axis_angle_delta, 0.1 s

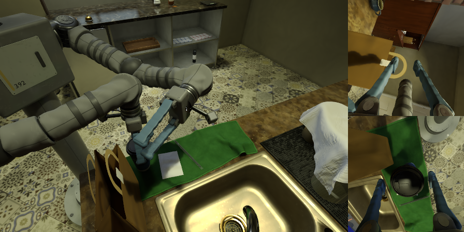R 551 40 135, 5 -10 -99, -75 66 -10, 124. L 698 -60 352, -6 -98 -18, -1 -18 98, 45. Camera 889 -241 684, -38 62 -69, 86 51 -2

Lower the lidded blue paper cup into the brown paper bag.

right position: 0.1 0.1 0.0; gripper: 8.4
left position: 0.0 0.0 0.0; rotation: 0.97 0.20 -0.15 0.1
